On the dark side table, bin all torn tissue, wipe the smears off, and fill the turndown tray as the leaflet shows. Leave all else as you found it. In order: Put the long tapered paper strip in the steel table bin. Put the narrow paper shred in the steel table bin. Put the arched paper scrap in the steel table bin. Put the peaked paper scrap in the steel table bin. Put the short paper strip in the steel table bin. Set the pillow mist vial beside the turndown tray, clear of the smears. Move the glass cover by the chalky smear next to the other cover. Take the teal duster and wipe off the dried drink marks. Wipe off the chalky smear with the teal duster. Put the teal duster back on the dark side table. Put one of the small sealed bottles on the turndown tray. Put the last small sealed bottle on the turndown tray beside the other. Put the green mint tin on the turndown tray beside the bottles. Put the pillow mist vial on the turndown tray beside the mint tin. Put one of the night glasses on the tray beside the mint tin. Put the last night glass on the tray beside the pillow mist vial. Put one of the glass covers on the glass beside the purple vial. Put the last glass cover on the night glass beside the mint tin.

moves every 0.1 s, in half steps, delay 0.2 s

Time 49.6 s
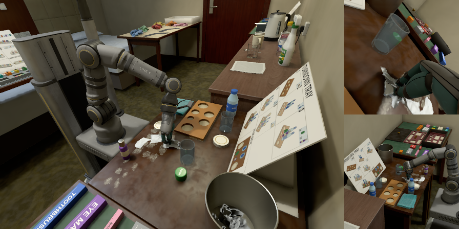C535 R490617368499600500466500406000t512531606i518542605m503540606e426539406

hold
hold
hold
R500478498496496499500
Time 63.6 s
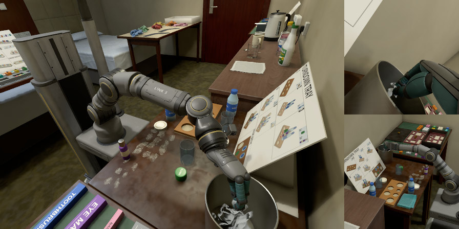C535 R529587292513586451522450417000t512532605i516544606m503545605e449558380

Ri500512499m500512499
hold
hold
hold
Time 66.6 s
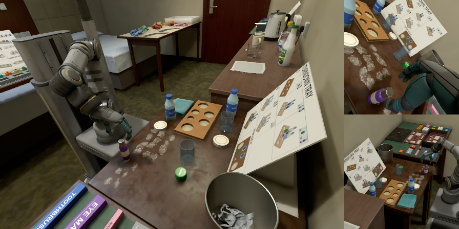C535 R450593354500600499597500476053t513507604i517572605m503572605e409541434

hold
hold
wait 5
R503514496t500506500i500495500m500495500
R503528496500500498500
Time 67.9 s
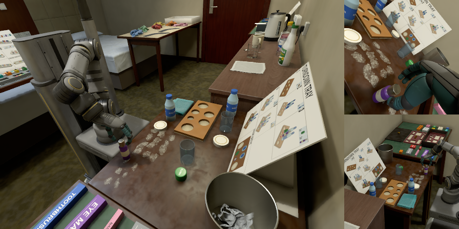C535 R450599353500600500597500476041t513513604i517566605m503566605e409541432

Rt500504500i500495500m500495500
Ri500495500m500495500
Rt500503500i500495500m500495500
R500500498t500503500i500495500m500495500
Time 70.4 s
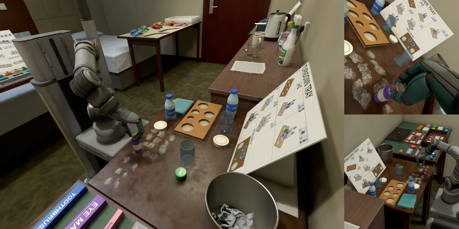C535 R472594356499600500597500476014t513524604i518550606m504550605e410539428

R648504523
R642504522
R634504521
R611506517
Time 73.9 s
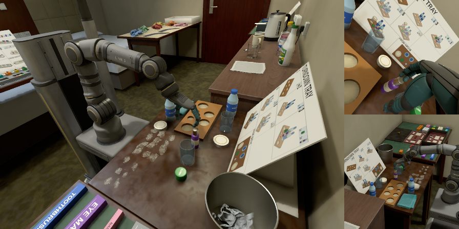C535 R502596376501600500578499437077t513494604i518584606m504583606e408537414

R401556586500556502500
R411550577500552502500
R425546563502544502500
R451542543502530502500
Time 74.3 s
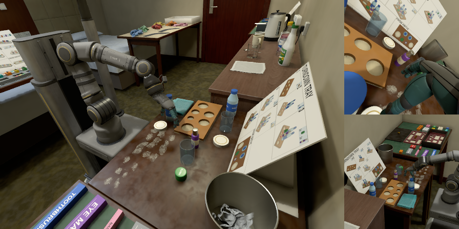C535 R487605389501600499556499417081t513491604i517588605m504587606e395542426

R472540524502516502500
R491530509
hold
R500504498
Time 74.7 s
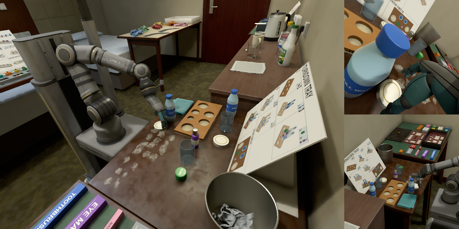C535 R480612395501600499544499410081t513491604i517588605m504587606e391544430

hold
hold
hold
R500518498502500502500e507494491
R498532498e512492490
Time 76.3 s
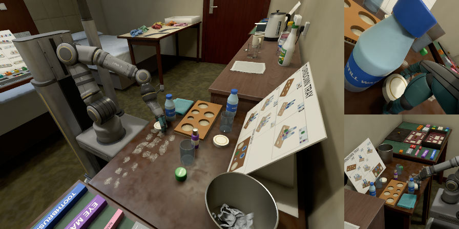C535 R480617395500600500544500410060t513504605i517576606m504577606e393543428

Rt500501500i500502500m499500500
Rt500507500i500501500m500501500
Rt500513500i500499500m500501500
Rt500513499i500494500m501497499
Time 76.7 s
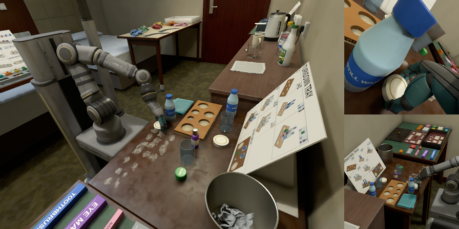C535 R480617395500600500544500410056t513505605i517574606m503573606e393543428

Ri500493500m500495499
Ri500492500m500494499
hold
Ri500493500
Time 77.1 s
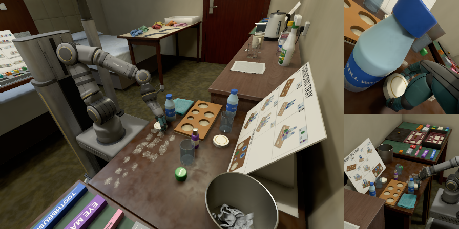C535 R480617395500600500544500410053t513509605i518574606m503574605e393543428

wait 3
Re500496486
Re500494476
R502490498500496500500
R503468494500486500500
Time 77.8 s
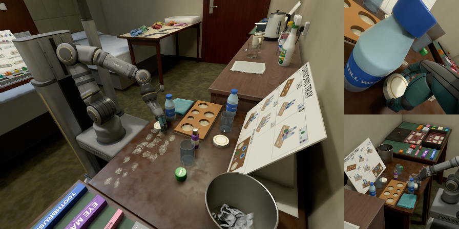C535 R480617395500600500544500410053t513508604i518574605m503574605e393542426

R517448484500474500500
R538438463502462500500
R564436441502452500500
R583432422500444500500
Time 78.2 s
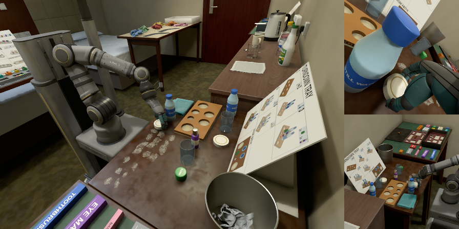C535 R481610393500600500553500415053t513508604i518574605m503574605e391542424

R593430411498440498500
R598428406498438498500
R600428404498436498500
R600426402498434498500
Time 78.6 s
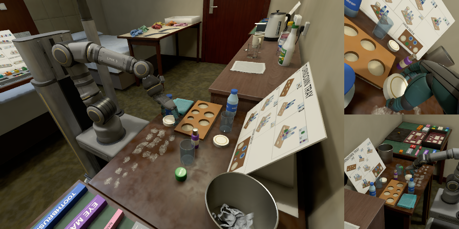C535 R498596378499600501582502443053t513508604i518574605m503574605e402538414

R600434404498432498500
R602450407500426498500
R597482414500428498500
R583522426501442496500
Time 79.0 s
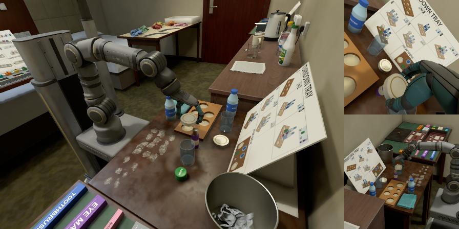C535 R513585363498600500597502476053t513508604i518574605m503574605e425539404

R562568443501462496500
R540608464
R523630479
R509626491
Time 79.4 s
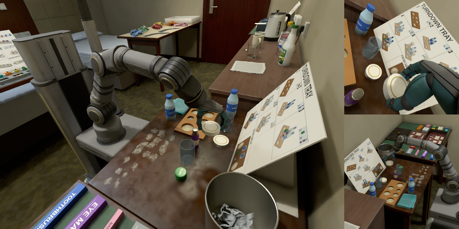C535 R527591350499600500600501509053t513508604i518574605m503574605e443547394

R503606496
R500576500
R498548500
R498522500
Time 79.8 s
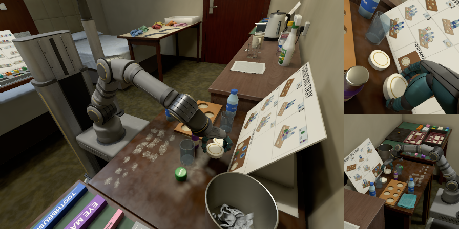C535 R530612348499600500599501510053t513508604i518574605m503574605e446550391

hold
hold
R500500500
hold
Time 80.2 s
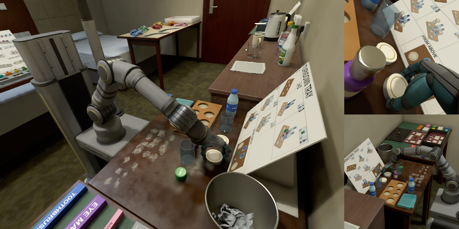C535 R529617348500600500600500510054t513508605i517574605m503574605e446550391

Rt500506500i499497500m501497500
R500498500t500501500i500499500m500499500
Rt500499500i500501500m500501500
Rt500499500i500502500m500502500
R500492500t500498500i500503500m500503500
R500478500t500498500i500503500m500503500
R500464500t500491500i500507500m500507500
R500460498t500491500m500505500
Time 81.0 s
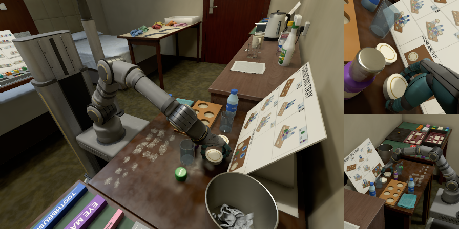C535 R529615348499600500599501510059t513505605i518577605m503577605e446550391

R500466498i500503500
hold
Ri500499500
hold
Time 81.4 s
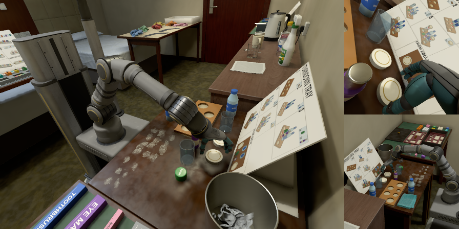C535 R530609348500600500600500510073t513497604i518583605m503582605e445549392

hold
R498470500t500505500i500496500m500496500
R498438500t500504500i500498500m500498500
R497400506t500508501i500496501m500497500
R495384517t499500500i500501500m500499500
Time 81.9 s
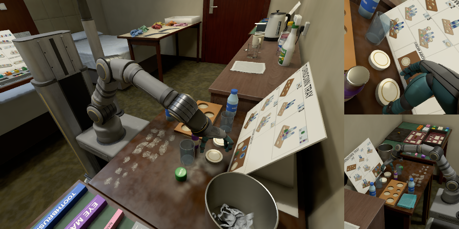C535 R529605348499600500599501510067t513500605i518579606m503579605e444548392

R484400550500498500500t500503500i500498500m500498500
R472430587500494500500t500498499i500501499m500499500
R460466623500492500500t501500500i500501500m500499500
R455486643500490500500t500498500i500499500
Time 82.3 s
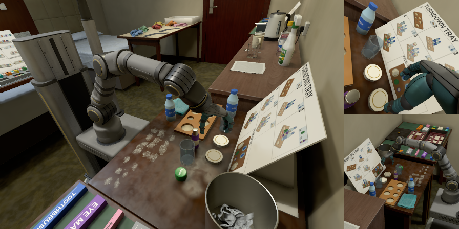C535 R527587356500600500599500511063t513503605i518578606m503578605e439544397

R450496652502490500500t500499500i500499500
R449498654502490500500
R449500656502492502500
R449500656500492502500
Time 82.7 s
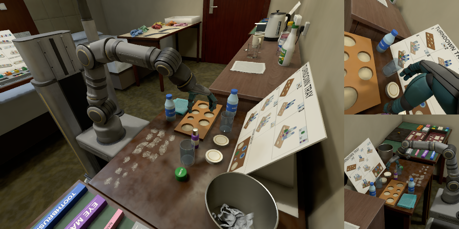C535 R518585387500600500598500518064t513501605i518578605m503578605e421538407

R449500656500490502500
R449500654502490500500
R452508648502490500500
R456522637502492500500
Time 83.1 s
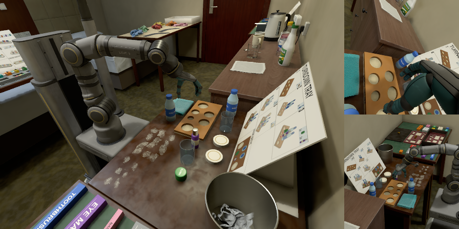C535 R509586415500600499597500523064t513501605i518578605m503578605e407537411

R468558602502494500500
R480594566
R489622531
R496626512
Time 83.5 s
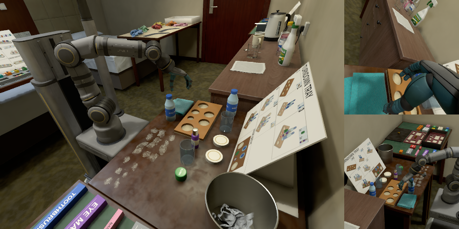C535 R503598433500600500597500526064t513501605i518578605m503577605e402538412

R498604502
R500574498
R500538498
R501516496
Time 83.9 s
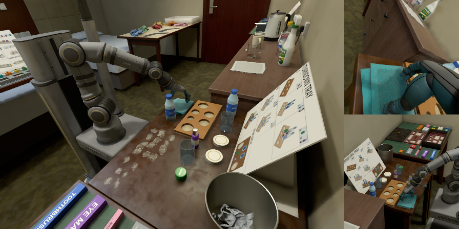C535 R503614434500600500597500526064t513501605i518578605m503577605e407537412

hold
Rt500501500
hold
Rt500503500i500498500m500497501
Rt500506500i500495500m500495500
hold
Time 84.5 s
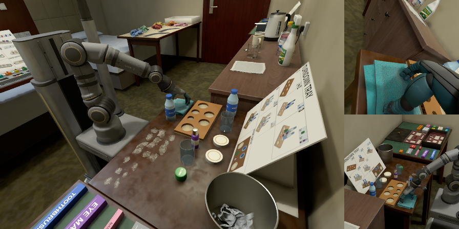C535 R503616434501600500597499526061t513502604i518576605m504575605e408537412

Rt500506500i500495500m500495500
Rt500506500i500495500m500495500
Rt500506500i500495500m500495500
Rt500507500i500494500m500495500
Ri500494500m500495500
Rt500507500i500494500m500495500
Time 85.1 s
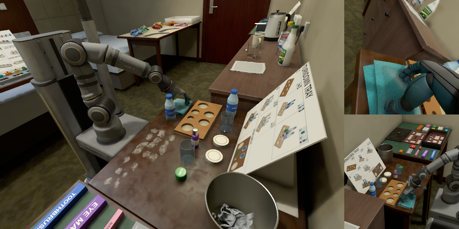C535 R503616434501600500597499526055t513505604i518573605m504572605e408537412

Ri500495500m500495500
Rt500506500i500495500m500495500
Rt500506500i500495500
Rt500506500i500495500m500495500
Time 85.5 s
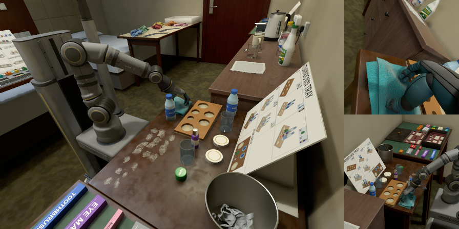C535 R503616434501600500597499526047t513508604i518568605m504568605e408537412

Ri500495500
Rt500505500i500495500m500495500
Rt500505500i500495500m500495500
Rt500505500i500495500
Rt500505500i500495500m500495500
Rt500505500i500495500
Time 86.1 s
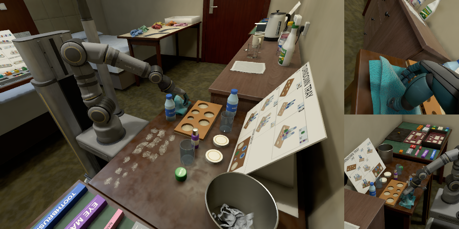C535 R503616434501600500597499526038t513511604i518563606m504561605e408537412

Rt500505500i500494500m500495500
Rt500505500i500494500m500495500
Rt500501500i500493500m500495500
Ri500493499m500495500
Ri500492499m500495500
Ri500493499m500495500
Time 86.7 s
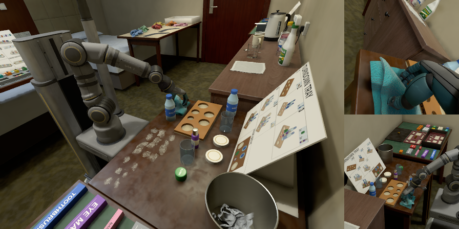C535 R503616434501600500597499526032t512512605i518558606m504556605e408537412

Rt500501500i500494500m500495500
Ri500494500m500495500
Ri500494500m500495500
Ri500492499m500494500
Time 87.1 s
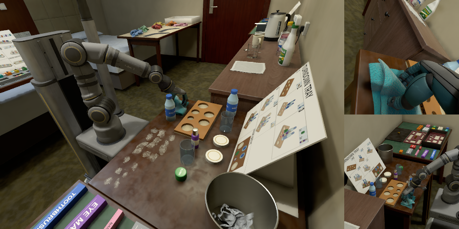C535 R503616434501600500597499526028t512512604i518552606m504552606e408537412

Ri500492499m500494499
Ri500492499m500494499
Ri500492499m500494500
Ri500492498m500495500
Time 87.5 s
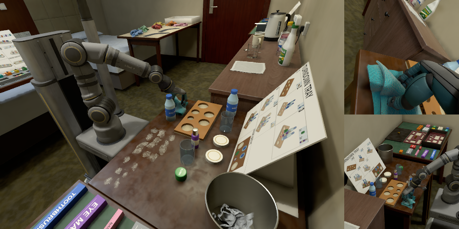C535 R503616434501600500597499526022t512512605i518546606m504547606e408537412

Rm500494499
Rt500509500i499497499m500497499
Rt501519497i498491496m500494497
Rt502528493i497486493m500491495
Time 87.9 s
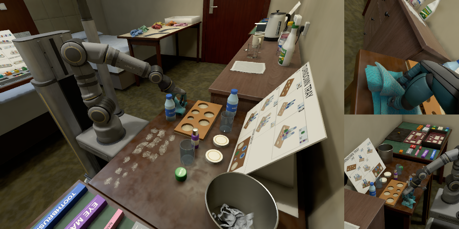C535 R503616434501600500597499526017t512512605i519540605m504542606e408537412

Rt503529492i497484492m501490495
Rt503527492
Rt503528491m502491496
hold
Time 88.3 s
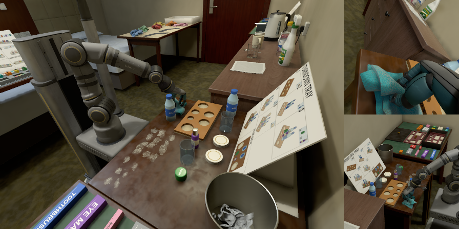C535 R503616434500600500597500526007t512518604i518537604m502538604e408537412

Rt503529491
hold
hold
hold
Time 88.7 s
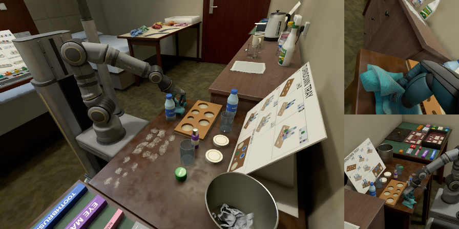C535 R503616434500600500597500526006t513519605i518538604m504538605e408537412

hold
Ri497486492
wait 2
Re506500491
R500502500
R500484502
R495462503500498500500
R477448517500496500500
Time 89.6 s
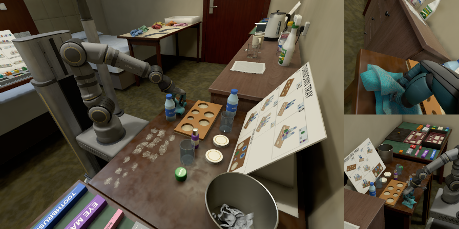C535 R503614434500600500596500526006t513520605i518538604m504538605e408537411

R451448531500492500500
R422452542500488502500
R402454543500486502500e408524477
R397456510500484502500
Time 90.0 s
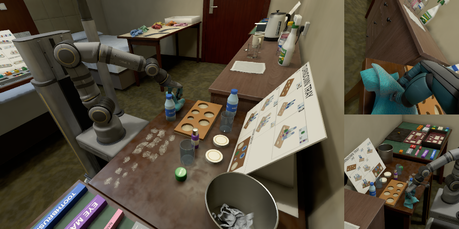C535 R495606439500600500595500530006t513520605i518538604m504538605e398539410

R398458468500484500500
R412464417502486500500e399560446
R427472387502486502500e413564446
R448488366499486504500e440554454
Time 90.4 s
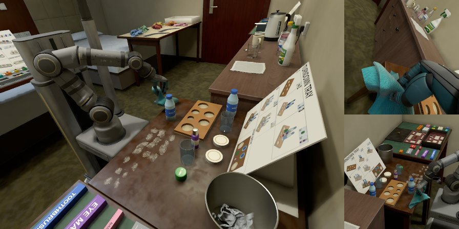C535 R475598433501600500592499540006t514520605i518538604m504538605e378547403

R470506358497486504500e465536466
R500532360498488502500
R526556371498490502500
R541568395498492502500
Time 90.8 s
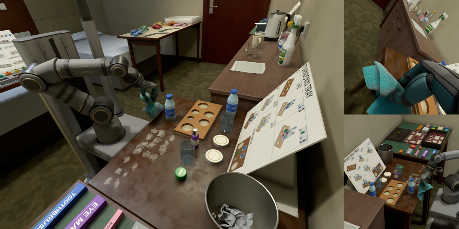C535 R470599412500600501588499547006t514520605i518538604m504538605e370555395

R541570419498494502500
R528562450
R514554474
R504536490
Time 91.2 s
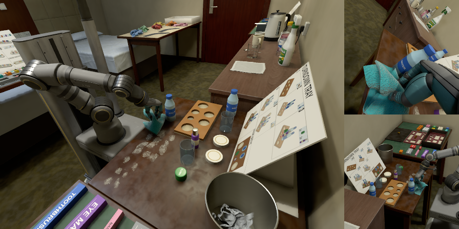C535 R477611396500600501586500551006t515520605i518538604m504538605e380549391

R501518496498500500500
hold
hold
hold
